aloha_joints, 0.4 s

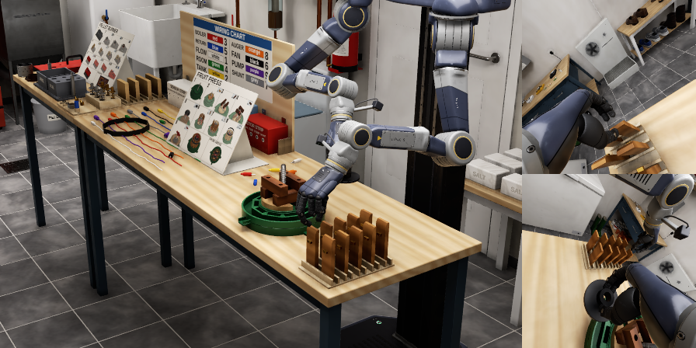R joints 32 42 -110 113 15 -66 42, 309 58 173, 0 0 -100, 64 77 0, 27, tips 15 26 124, 24 68 125, 7 68 125, -10 42 56, -22 42 51. L joints 47 26 -57 87 15 -65 12, 551 230 151, 0 -1 -100, -100 1 0, 21, tips 15 -29 124, 24 -65 125, 6 -65 125, -10 -40 66, -21 -39 60. Torso joints 787. Base. Camera 1618 1647 979, -50 -78 -37, -84 54 -1
[0.823, 0.451, -0.990, 1.522, 0.261, -1.126, 0.205, 0.22, 0.015, -0.029, 0.124, 0.024, -0.065, 0.125, 0.006, -0.065, 0.125, -0.010, -0.040, 0.066, -0.021, -0.039, 0.060, 0.567, 0.739, -1.918, 1.980, 0.270, -1.148, 0.731, 0.28, 0.015, 0.026, 0.124, 0.024, 0.068, 0.125, 0.007, 0.068, 0.125, -0.010, 0.042, 0.056, -0.022, 0.042, 0.051, 0.787, 0.000, 0.000, 0.000]

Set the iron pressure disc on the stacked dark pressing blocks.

[0.825, 0.451, -0.990, 1.525, 0.261, -1.129, 0.204, 0.21, 0.015, -0.029, 0.124, 0.024, -0.065, 0.125, 0.006, -0.065, 0.125, -0.010, -0.040, 0.067, -0.021, -0.039, 0.060, 0.794, 0.976, -1.860, 2.030, 0.610, -1.031, 0.523, 0.13, 0.017, 0.044, 0.119, 0.023, 0.058, 0.122, 0.006, 0.060, 0.122, -0.011, 0.043, 0.056, -0.021, 0.041, 0.051, 0.787, 0.000, 0.000, 0.000]
